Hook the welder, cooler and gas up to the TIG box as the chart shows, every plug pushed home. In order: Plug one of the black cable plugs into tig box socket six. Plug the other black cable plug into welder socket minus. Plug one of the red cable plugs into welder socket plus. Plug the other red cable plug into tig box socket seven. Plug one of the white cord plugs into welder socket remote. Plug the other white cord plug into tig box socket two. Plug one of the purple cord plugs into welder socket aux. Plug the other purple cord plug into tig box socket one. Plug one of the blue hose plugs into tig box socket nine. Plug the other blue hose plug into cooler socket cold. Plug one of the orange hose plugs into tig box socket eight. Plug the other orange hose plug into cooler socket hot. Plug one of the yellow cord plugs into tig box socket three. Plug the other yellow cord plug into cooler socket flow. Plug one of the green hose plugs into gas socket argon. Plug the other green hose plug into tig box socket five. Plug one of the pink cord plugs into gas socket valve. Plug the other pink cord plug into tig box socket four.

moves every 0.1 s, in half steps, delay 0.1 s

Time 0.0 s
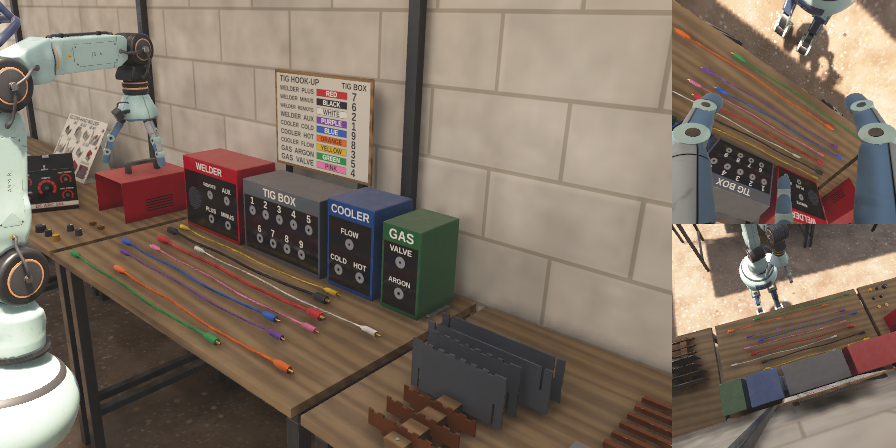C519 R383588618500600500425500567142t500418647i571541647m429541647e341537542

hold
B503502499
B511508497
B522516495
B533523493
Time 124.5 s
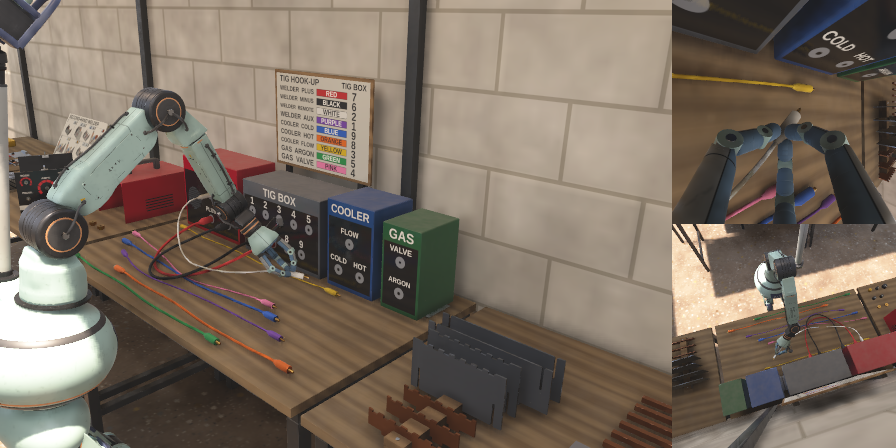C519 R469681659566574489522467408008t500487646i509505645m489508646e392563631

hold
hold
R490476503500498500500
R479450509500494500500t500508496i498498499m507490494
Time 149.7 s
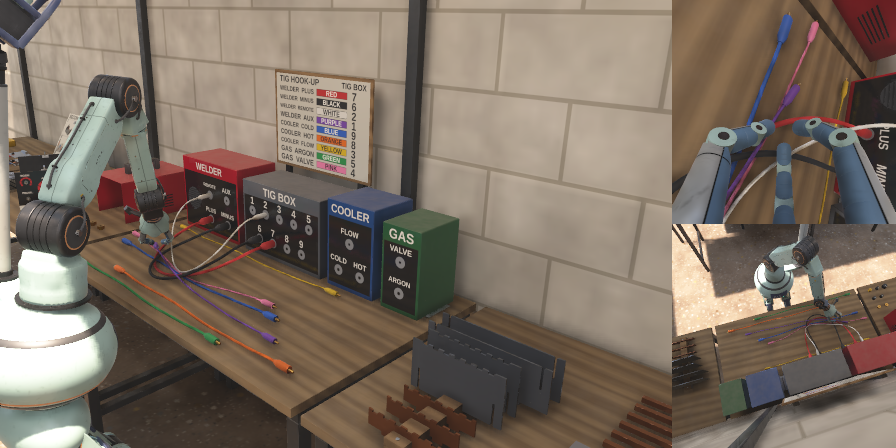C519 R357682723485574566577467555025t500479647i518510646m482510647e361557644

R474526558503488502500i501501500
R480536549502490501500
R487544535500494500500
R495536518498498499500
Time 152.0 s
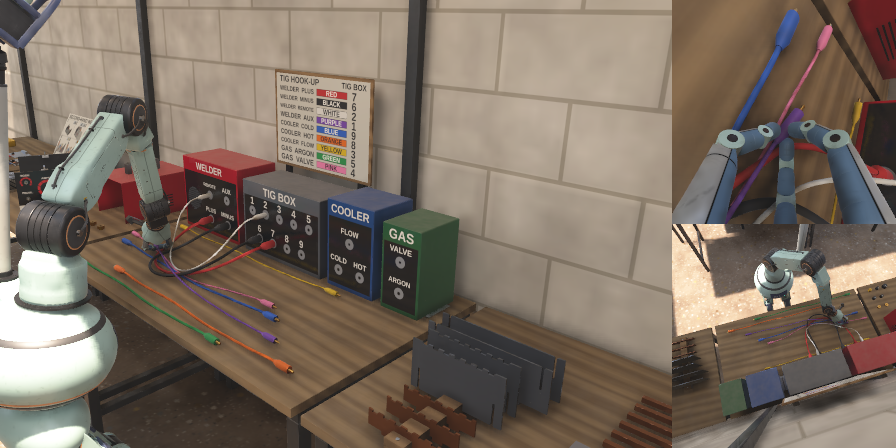C519 R352694738480574564571466561010t500487647i512507646m492509645e361571656

hold
hold
hold
hold
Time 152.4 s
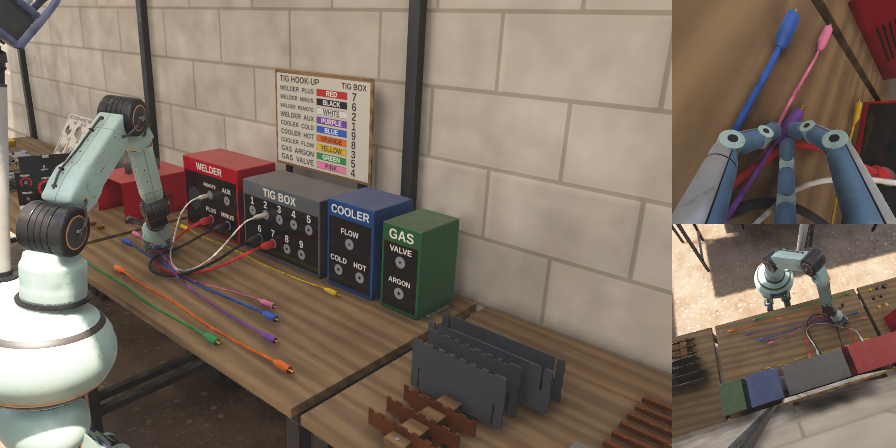C519 R352694738480574564571466561009t500487647i512506646m492509645e361571656

R496502502
R496494502
R499490502i494497497
R500486500t500505498
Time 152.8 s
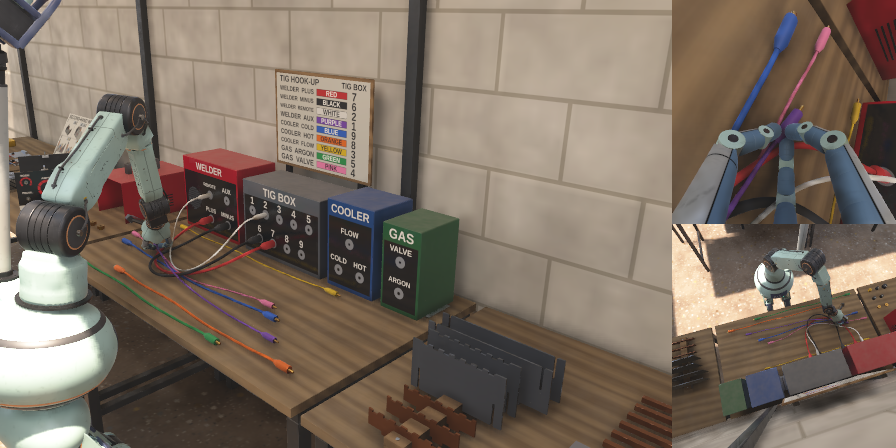C519 R351693738480574564571466562006t500488646i508504645m492508645e361570655

R502476494m504495498
R503464490t500506497i498499499m505495497
R504454488i497499499m506495497
R503454485t500504498
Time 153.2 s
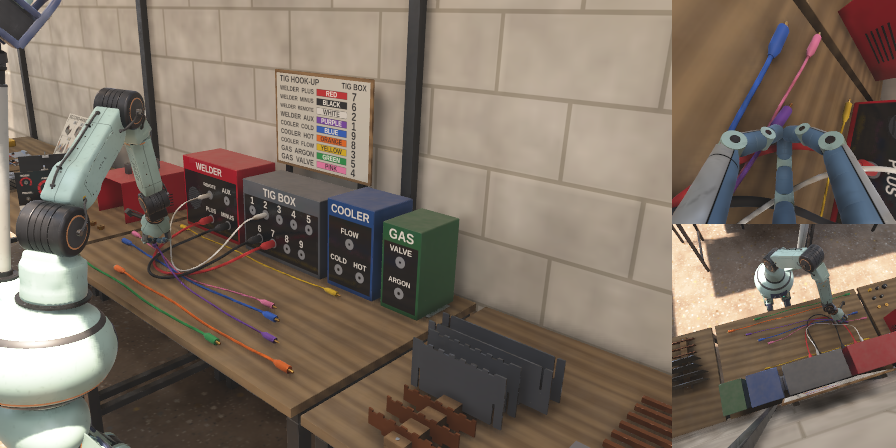C519 R352686736480574564571466562000t500491645i506503643m493505645e360566652

R501472491t500497502i505503503m497502502
R501492498t500501500i500500501m501499500
R500500500t500505497i494497497m507496496
Rt500501500i499500500m501499500
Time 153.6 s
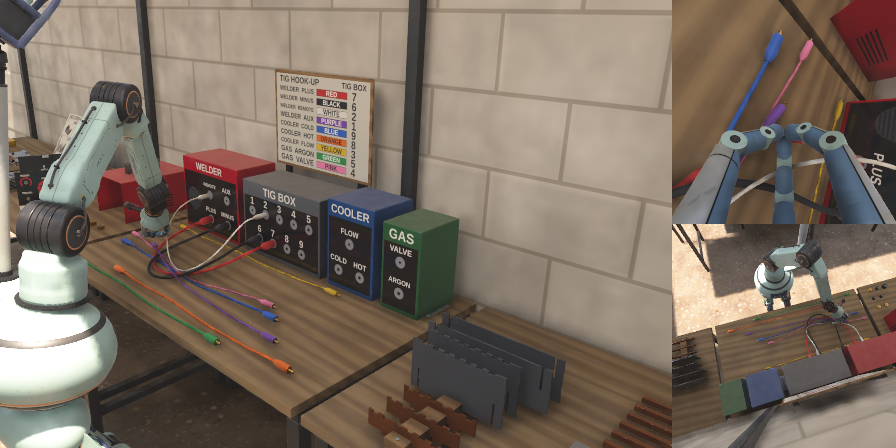C519 R352681735480574564571466561002t500491646i508504645m493505645e360561648

Rt500498502i502501502m498501502
Rt500498502
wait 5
R498506503505496503500t500492500i506504500m493504500
R494512508508492506500t500488500i510506500m489506500
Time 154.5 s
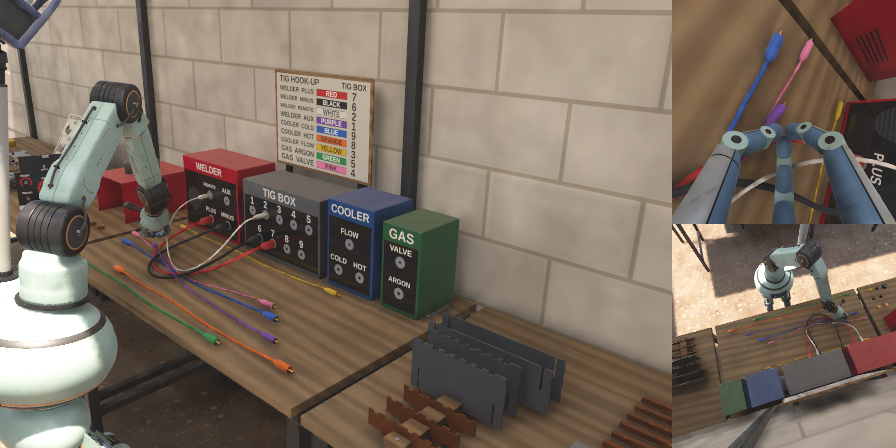C519 R352681735480574564571466562004t500490647i509505647m491505647e360561648

R493522510505492503500
R492530511500494500500
R495532511i503502500
R497532505498498499500
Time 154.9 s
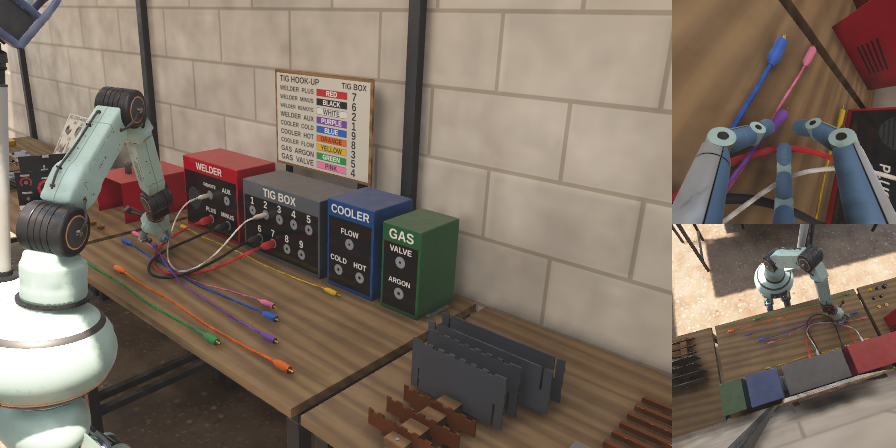C519 R351685737475572565569466564026t500478647i518510647m482511647e361566652

R499530502498500499500
R499526502498500499500
R499520502496500499500
R497516500496502499500
